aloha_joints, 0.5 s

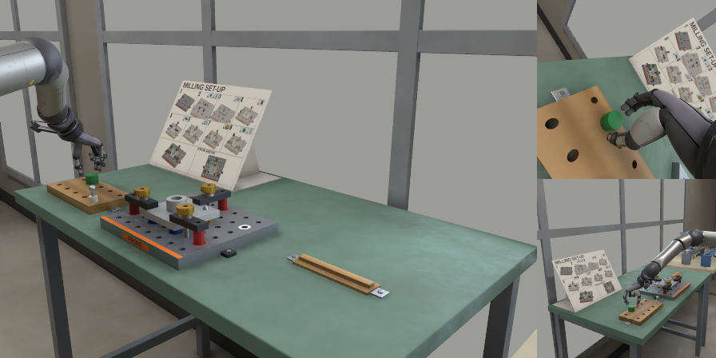R joints 102 0 42 57 87 47 -97, 663 -9 64, 0 -1 -100, 96 -29 1, 41, tips 13 12 104, 20 66 105, 5 66 105, -9 34 55. Torso joints 757. Base. Camera -480 -826 421, 93 25 -28, 27 -96 0
[1.784, 0.008, 0.730, 0.991, 1.526, 0.827, -1.687, 0.51, 0.013, 0.012, 0.104, 0.020, 0.066, 0.105, 0.005, 0.066, 0.105, -0.009, 0.034, 0.055, 0.757, 0.000, 0.000, 0.000]

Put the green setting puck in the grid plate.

[1.711, -0.017, 0.723, 0.905, 1.519, 0.802, -1.706, 0.43, 0.013, 0.014, 0.104, 0.020, 0.064, 0.105, 0.005, 0.064, 0.106, -0.009, 0.034, 0.054, 0.757, 0.000, 0.000, 0.000]
